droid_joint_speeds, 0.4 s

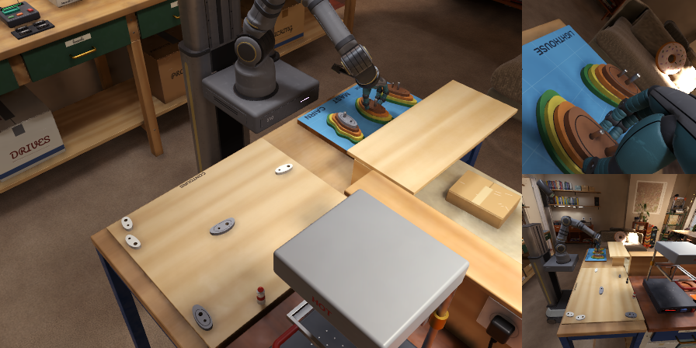R joints -22 16 -21 110 50 61 -110, 429 132 60, 0 0 -100, 8 100 0, 29, tips 13 19 104, 18 60 105, 3 61 105. Torso joints 481. Base. Camera 1123 -888 916, -55 47 -69, 66 75 -2

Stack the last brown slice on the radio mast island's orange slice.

[0.00, 0.00, 0.00, 0.00, 0.00, 0.00, 0.00, 0.62, -0.005, -0.051, 0.014, 0.001, 0.037, 0.008, 0.000, 0.020, 0.005, 0.000, 0.000, 0.000, 0.000]
